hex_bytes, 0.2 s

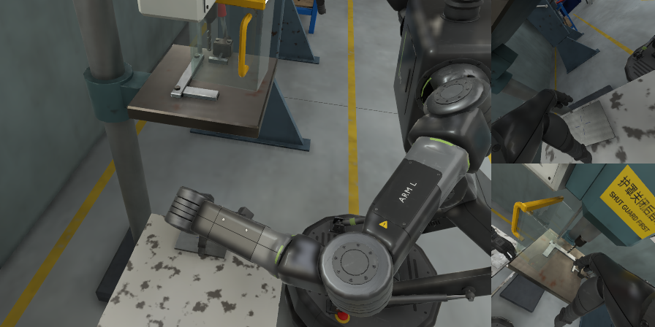R 114 300 812, 0 100 0, -98 0 19, 96, tips 15 -12 123, 21 106 124, 4 106 125, -13 107 122, -28 104 102. L -63 727 551, -3 100 1, -2 1 -100, 96, tips 15 12 123, 21 -106 124, 4 -106 125, -13 -107 122, -28 -104 102. Camera 1420, 3 68 73, 100 -5 0

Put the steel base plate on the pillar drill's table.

8008008008008008000008008008008008008008008008008008008008008008008067FF8AC8018027F10A680179A80D80086680D80086C80080086D80080084C826
